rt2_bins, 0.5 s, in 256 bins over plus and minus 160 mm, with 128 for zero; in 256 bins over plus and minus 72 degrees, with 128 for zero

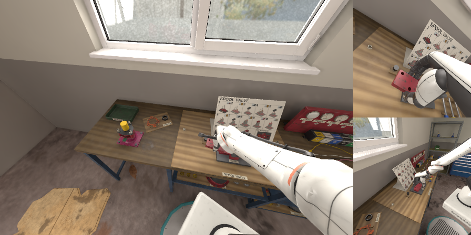R 448 223 173, 0 -1 -100, 98 20 0, 49, tips 21 32 176, 34 102 178, 9 102 178, -14 60 80, -31 60 72. Base. Camera 6 203 807, 56 40 -73, 58 -82 0

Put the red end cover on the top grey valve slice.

0 135 121 137 128 128 146 191 128 128 128 128 128 128 128 128 128 128 128 128 128 128 128 128 128 128
